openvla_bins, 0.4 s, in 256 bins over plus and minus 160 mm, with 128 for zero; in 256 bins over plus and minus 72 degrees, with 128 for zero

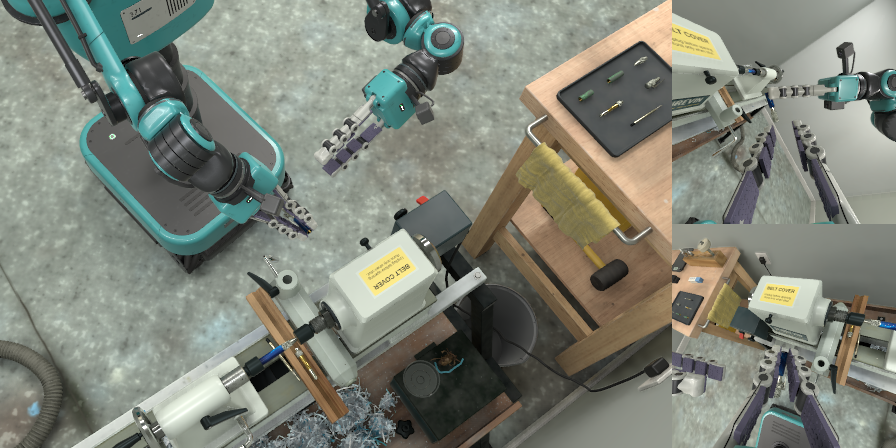R -55 2 1054, 56 39 73, -66 75 10, 10. L -7 -104 1083, -70 71 -7, -34 -43 -84, 27. Camera 1198, 5 -40 -91

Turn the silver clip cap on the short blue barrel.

139 114 119 130 137 122 0 128 128 128 128 128 128 60
